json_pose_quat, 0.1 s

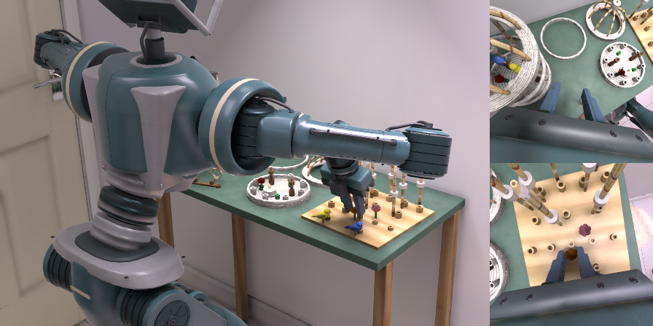R 381 -231 41, 34 0 -94, 0 -100 0, 23. L 384 209 110, 43 -34 -84, -62 -78 0, 40. Base. Camera -906 -1119 864, 66 63 -41, 68 -73 -4
{"right": {"position": [0.381, -0.231, 0.041], "rotation": [0.000, 0.985, 0.000, 0.174], "gripper": 0.023}, "left": {"position": [0.384, 0.209, 0.110], "rotation": [0.093, 0.904, -0.317, 0.270], "gripper": 0.040}, "base": [0.000, 0.000, 0.000]}

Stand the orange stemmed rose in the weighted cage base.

{"right": {"rotation": [0.000, 0.985, 0.000, 0.175], "gripper": 0.020}}
